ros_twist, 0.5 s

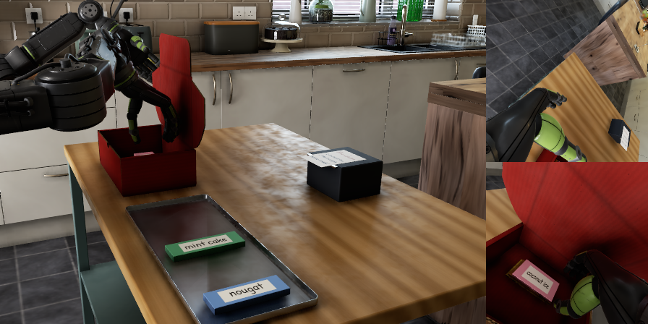R 562 48 99, -1 0 -100, 100 3 -1, 52, tips 15 13 124, 21 80 125, 4 80 126, -13 80 122, -28 81 109. L 665 325 225, 32 -89 -32, -63 -45 63, 96, tips 15 12 123, 21 -106 124, 4 -106 125, -13 -107 122, -28 -104 102. Base. Camera 247 -1030 403, 43 85 -31, 90 -45 1

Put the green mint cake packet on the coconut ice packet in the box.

right_twist: {linear: {x: -0.023, y: -0.170, z: 0.013}, angular: {x: 0.01, y: 0.00, z: 0.62}}
right_gripper: {position: 0.050}
right_thumb: {thumb_x: 0.000, thumb_y: 0.000, thumb_z: 0.000}
right_index: {index_x: 0.000, index_y: 0.000, index_z: 0.000}
right_middle: {middle_x: 0.000, middle_y: 0.000, middle_z: 0.000}
right_ring: {ring_x: 0.000, ring_y: 0.000, ring_z: 0.000}
right_little: {little_x: 0.000, little_y: 0.000, little_z: 0.000}
left_twist: {linear: {x: 0.000, y: -0.001, z: 0.000}, angular: {x: 0.00, y: 0.00, z: 0.00}}
left_gripper: {position: 0.096}
left_thumb: {thumb_x: 0.000, thumb_y: 0.000, thumb_z: 0.000}
left_index: {index_x: 0.000, index_y: 0.000, index_z: 0.000}
left_middle: {middle_x: 0.000, middle_y: 0.000, middle_z: 0.000}
left_ring: {ring_x: 0.000, ring_y: 0.000, ring_z: 0.000}
left_little: {little_x: 0.000, little_y: 0.000, little_z: 0.000}
cmd_vel: {linear: {x: 0.000, y: 0.000}, angular: {z: 0.000}}
